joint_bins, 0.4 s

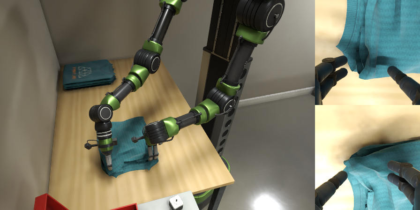R joints -20 37 46 31 -59 120, 666 30 885, 0 -6 -100, -37 -93 5, 67, tips 0 -43 145, 12 41 147, -12 41 147. L joints -4 9 87 46 -106 81, 490 101 888, -2 -11 -99, -37 -92 11, 67, tips 0 43 145, 12 -41 146, -12 -41 147. Torso joints 729. Base. Camera 878 641 1716, -48 -60 -64, -79 62 1

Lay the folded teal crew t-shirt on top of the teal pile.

128 138 96 137 144 115 136 128 128 128 128 128 128 128 128 128 128 131 110 125 136 119 136 128 128 128 128 128 128 128 128 128 128 128 128 128
